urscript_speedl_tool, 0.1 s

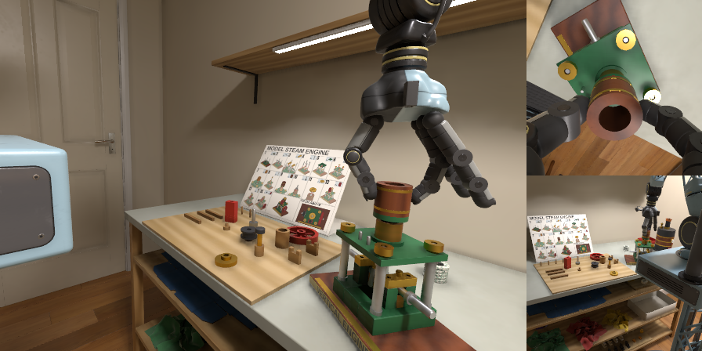R 211 70 400, 4 100 -1, 96 -4 -28, 42, tips 0 -34 175, 30 108 170, 0 31 178, -30 106 171. Camera 1096, 1 15 99, 100 -5 0

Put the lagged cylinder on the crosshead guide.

speedl(in_tool([0.001, 0.002, 0.024, 0.00, 0.00, 0.00]), a=5)
rq_move(210)
set_thumb([0.000, 0.000, 0.000])
set_index([0.000, 0.000, 0.000])
set_middle([0.000, 0.000, 0.000])
set_ring([0.000, 0.000, 0.000])
